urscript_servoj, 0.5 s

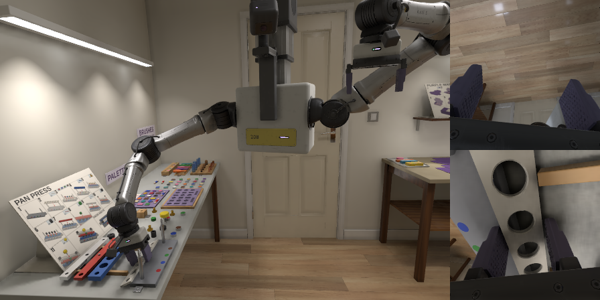R joints 60 52 -94 77 95 -58 -2, 499 -357 801, -10 26 -96, 34 -90 -28, 47. L joints -3 126 28 120 132 -90 41, 342 336 1347, 0 0 -100, 0 -100 0, 94. Torso joints 573. Base. Camera 1069 288 1333, -88 -44 -19, -44 90 -5
servoj([1.0453, 0.9028, -1.6411, 1.3360, 1.6666, -1.0162, -0.0274]) # right
rq_move(128) # right
servoj([-0.0516, 2.1919, 0.4957, 2.1014, 2.3098, -1.5706, 0.7093]) # left
rq_move(0) # left
set_torso([0.573])
set_base([0.000, 0.000, 0.0000])

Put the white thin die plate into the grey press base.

servoj([1.0407, 0.8997, -1.6357, 1.3269, 1.6789, -1.0160, -0.0396]) # right
rq_move(153) # right
servoj([-0.0514, 2.1920, 0.4960, 2.1006, 2.3100, -1.5714, 0.7088]) # left
set_base([0.000, 0.000, 0.0004])
